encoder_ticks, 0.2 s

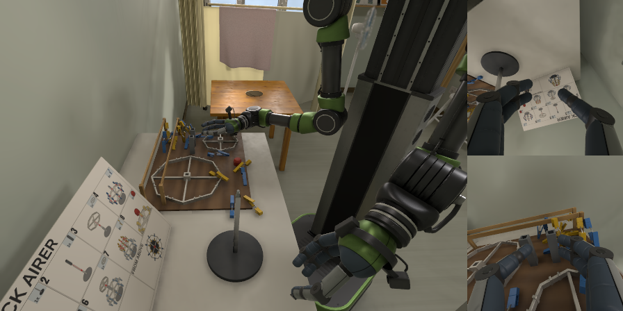R joints 77 -21 101 89 -82 2, 358 -512 95, 82 -56 -16, -58 -81 -13, 40, tips 0 -29 145, 12 28 147, -12 28 147. L joints 6 16 115 8 -68 -149, 659 208 258, 43 -40 -81, 87 44 24, 40, tips 0 29 146, 12 -28 146, -12 -28 146. Torso joints 640. Base. Camera 899 302 662, -53 -61 -58, -77 64 3
2919,1808,3197,3064,1119,2065,40,0,-29,145,12,28,147,-12,28,147,2119,2225,3353,2134,1271,350,40,0,29,146,12,-28,146,-12,-28,146,640,0,0,2048

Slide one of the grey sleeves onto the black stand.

2923,1823,3141,3056,1143,1936,40,0,-29,145,12,28,147,-12,28,147,2119,2224,3353,2135,1271,350,40,0,29,145,12,-28,146,-12,-28,146,640,0,0,2048
